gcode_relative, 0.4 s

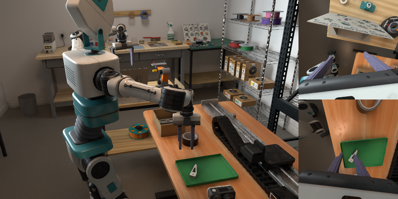R 350 -384 120, -9 -14 -99, 83 -56 0, 46. L 411 411 352, 0 0 -100, 100 0 0, 128. Base. Camera -335 -1210 825, 47 80 -39, 86 -52 -3

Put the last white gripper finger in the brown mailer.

T1 G91 G1 X-9.5 Y-56.5 Z-15.0 A0.1 B0.3 C-15.7 S45.9
